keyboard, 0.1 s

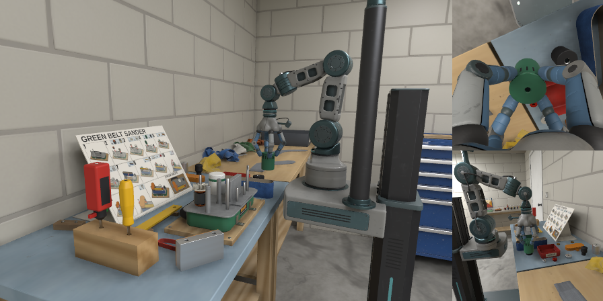R 189 226 1291, -1 100 0, -100 -1 -3, 50, tips 0 -35 157, 35 0 157, 0 34 157, -34 0 157. Base. Camera 370, 0 17 99, 100 -1 0

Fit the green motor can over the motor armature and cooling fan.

> a10 r6 s18 x15
